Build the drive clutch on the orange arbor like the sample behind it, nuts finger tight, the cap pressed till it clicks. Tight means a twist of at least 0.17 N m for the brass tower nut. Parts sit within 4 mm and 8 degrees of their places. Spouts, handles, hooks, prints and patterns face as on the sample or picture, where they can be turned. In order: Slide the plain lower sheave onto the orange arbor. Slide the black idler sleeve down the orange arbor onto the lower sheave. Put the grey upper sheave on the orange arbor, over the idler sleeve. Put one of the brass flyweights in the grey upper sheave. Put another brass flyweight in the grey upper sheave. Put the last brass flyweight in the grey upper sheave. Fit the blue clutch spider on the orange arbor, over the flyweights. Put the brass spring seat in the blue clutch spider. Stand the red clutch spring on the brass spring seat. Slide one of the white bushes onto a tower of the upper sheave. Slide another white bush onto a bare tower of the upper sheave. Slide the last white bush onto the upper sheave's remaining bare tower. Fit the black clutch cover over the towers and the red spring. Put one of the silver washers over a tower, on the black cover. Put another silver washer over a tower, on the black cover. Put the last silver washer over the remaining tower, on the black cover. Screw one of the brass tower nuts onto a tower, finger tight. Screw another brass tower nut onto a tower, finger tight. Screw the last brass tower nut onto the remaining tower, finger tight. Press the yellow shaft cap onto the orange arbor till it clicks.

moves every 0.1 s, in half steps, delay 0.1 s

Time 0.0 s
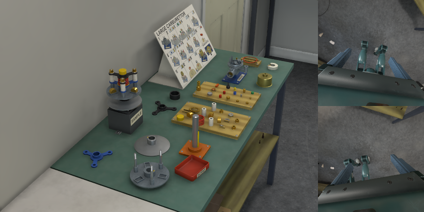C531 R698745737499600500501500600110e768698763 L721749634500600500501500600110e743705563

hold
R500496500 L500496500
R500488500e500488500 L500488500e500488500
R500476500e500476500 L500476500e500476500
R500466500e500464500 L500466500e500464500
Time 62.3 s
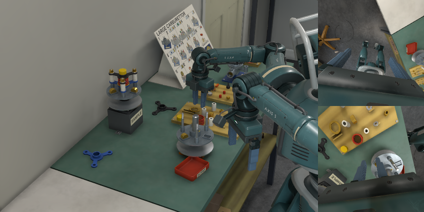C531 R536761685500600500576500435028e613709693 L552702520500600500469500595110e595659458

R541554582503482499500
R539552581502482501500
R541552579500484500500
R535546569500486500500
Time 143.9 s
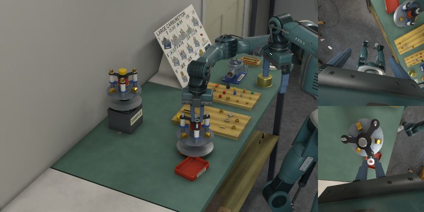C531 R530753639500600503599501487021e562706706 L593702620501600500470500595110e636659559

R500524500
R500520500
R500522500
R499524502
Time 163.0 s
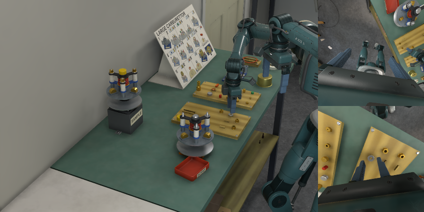C531 R572785712499600500518500402035e597718783 L593702620501600500470500595110e636659559

R500526500
R500528500
R500522500
R500512500
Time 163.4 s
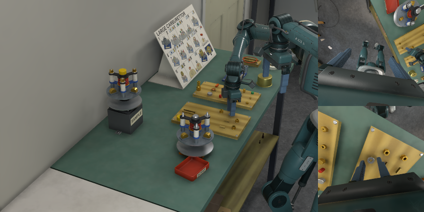C531 R572790712500600500518500402035e597720782 L593702620501600500470500595110e636659559

R500504500
hold
hold
R500500500500500500479
hold
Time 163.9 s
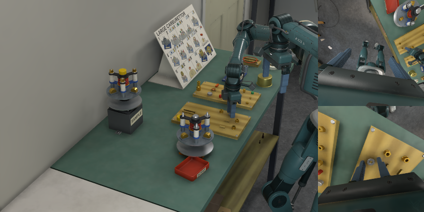C531 R572791712499600500518500402033e597720782 L593702620501600500470500595110e636659559

hold
hold
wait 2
R498498499
R495482497
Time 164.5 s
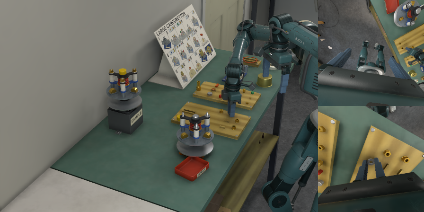C531 R572791712499600500518500402020e597720782 L593702620501600500470500595110e636659559

R487466490500502500500
R468452471500504500500
R449446452500504500500
R438446441500504500500e438510445
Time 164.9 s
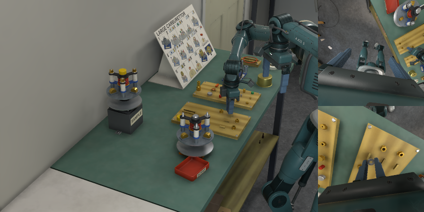C531 R567783708499600499517500401020e591721778 L593702621500600500470500595110e636659559

R435450438500506500500
R433450437500506500500
R431450436500506500500
R433450437500506500500
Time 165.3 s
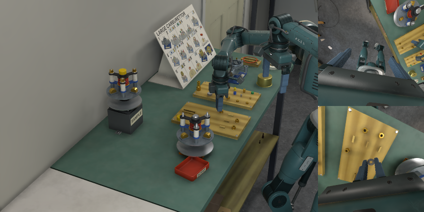C531 R553772694500600500513500401020e578722763 L593702621500600500470500595110e636659559

R433450437499506502500
R433450437499504502500
R431450436502504501500
R431452436502506501500
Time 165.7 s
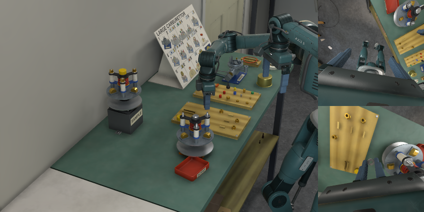C531 R539761681500600500509500400020e567719747 L593702621500600500470500595110e636659559

R431454436499506502500
R431460436499506502500
R435466438499506502500
R446478450
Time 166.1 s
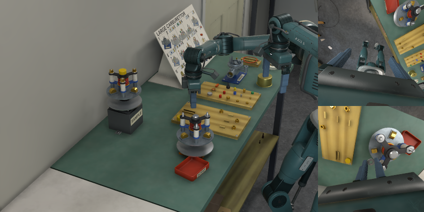C531 R524751667500600500504500400020e562713728 L593702621500600500470500595110e636659559

R460490466501504503500
R480498483
hold
R499500502
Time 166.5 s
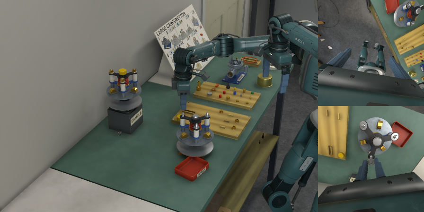C531 R517749660499600501502501400020e561710720 L593702620501600500470500595110e636659559

hold
R500504500
R500516500
R499528502498500499500
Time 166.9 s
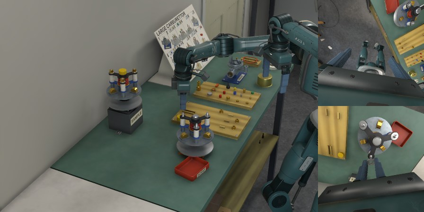C531 R517749661499600501502501400020e561711720 L593702620501600500470500595110e636659559

R499528502
R501526503
R502522501
R500520500
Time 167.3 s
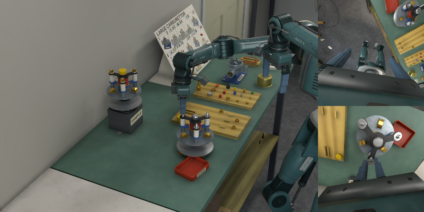C531 R517755661500600500502500400020e561714722 L593702620501600500470500595110e636659559

R500518500
R500516500
R500510500
hold
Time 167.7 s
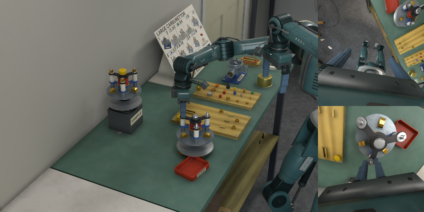C531 R517759661500600500502500400020e562716722 L593702620501600500470500595110e636659559

hold
R500500500500500500513
hold
hold
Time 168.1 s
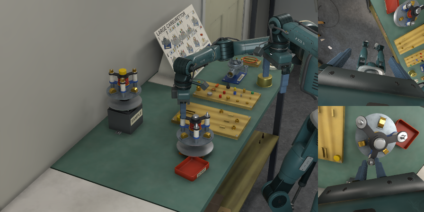C531 R517759661499600500502500400032e562716722 L593702621501600500470500595110e636659559

hold
R501498498
R500480500500498500500
R503460502500494500500
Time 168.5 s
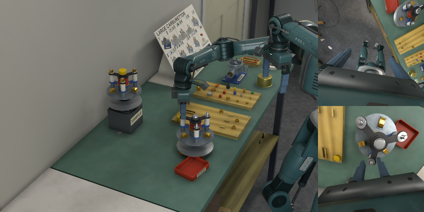C531 R517758661499600500502500400033e561715722 L593702620501600500470500595110e636659559

R516452508500476500500
R531460514500456500500
R541474521500440500500
R546492524500432500500e505482550
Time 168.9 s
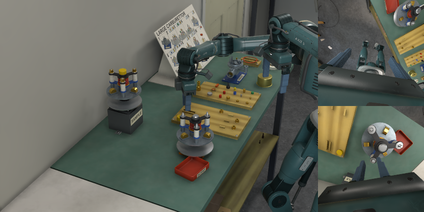C531 R523749664499600500531500405033e562712727 L593702620501600500470500595110e636659559

R551502524500428500500e506484551
R551504524500428500500
R551510524501428498500
R551518524501428498500
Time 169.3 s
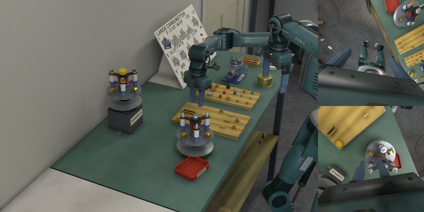C531 R534750669499600500575501434033e563710737 L593702620501600500470500595110e636659559

R551528524500428500500
R549536523500428500500
R549542523501428498500
R549546523501428498500
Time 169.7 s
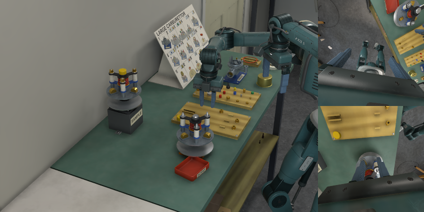C531 R545757674499600500599501483033e566714746 L593702620501600500470500595110e636659559

R549548523498428499500
R550550526500428500500
R550550526500428500500
R549550523500428500500
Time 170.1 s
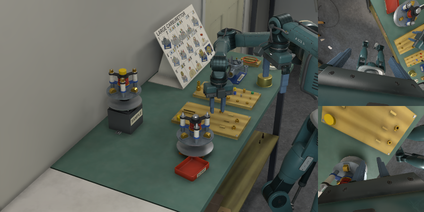C531 R556768679499600500593501536033e571718754 L593702620501600500470500595110e636659559

R549548523500428500500
R549548523500428500500
R549550523501428498500
R549548523501430498500
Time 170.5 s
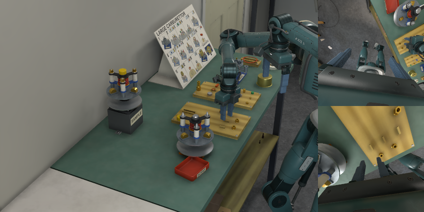C531 R566779684499600500561501579033e575722760 L593702620501600500470500595110e636659559

R539538517500444500500
R528526512500462500500
R515514507500480500500
hold
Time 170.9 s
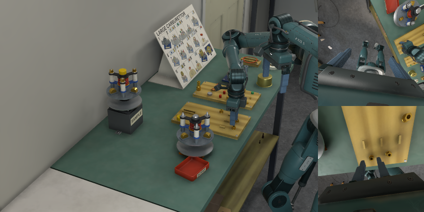C531 R573785687499600499534501594033e577723763 L593702620501600500470500595110e636659559

hold
hold
R498516499500500500496
R498532499
R500534500
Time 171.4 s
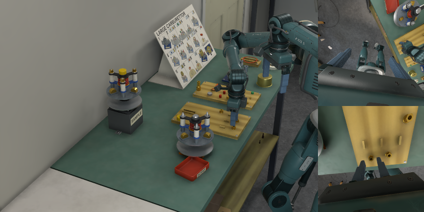C531 R572787687499600500534501594029e578725762 L593702620501600500470500595110e636659559

R500526500
R500514500
R500506500
hold
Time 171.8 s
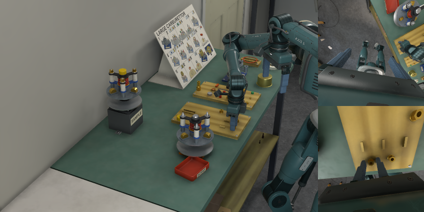C531 R572792687499600499534501594029e578726762 L593702620501600500470500595110e636659559

hold
R500498500500500500479
hold
R500500500
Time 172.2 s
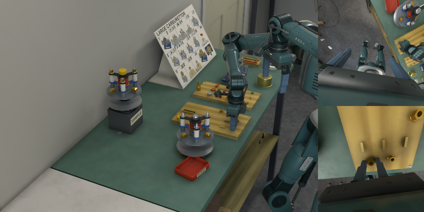C531 R572792687499600499534501594019e578726762 L593702620501600500470500595110e636659559

hold
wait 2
R500498500
R497484498500496500500
R491464492500490500500
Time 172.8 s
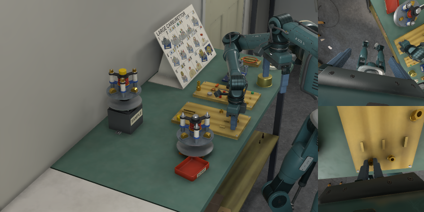C531 R572792687499600500533501594014e578726762 L593702620501600500470500595110e636659559

R477444481500476500500
R463430468500460500500
R454424460500448500500
R449424457500442500500
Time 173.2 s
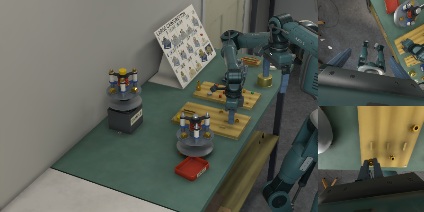C531 R567779682499600499512501599014e573720757 L593702620501600500470500595110e636659559

R447424456500440500500
R447424456500438500500
R447424453500438500500
R445428452500438500500
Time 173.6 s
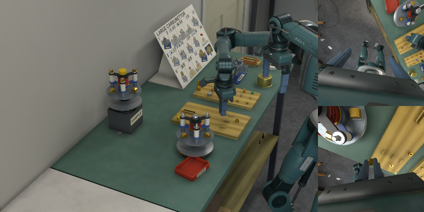C531 R555762673500600499467500594014e566713746 L593702620501600500470500595110e636659559

R444436454499438502500
R447448456499440502500
R458468465500452500500
R471484475500466500500
